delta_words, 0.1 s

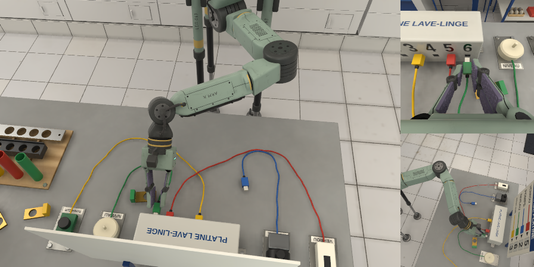R -161 866 401, -10 71 -70, -99 0 14, 19. Camera 928, -4 81 58, 100 5 0

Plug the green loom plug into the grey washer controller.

R left 1 near 1 tipaway 0 close 19
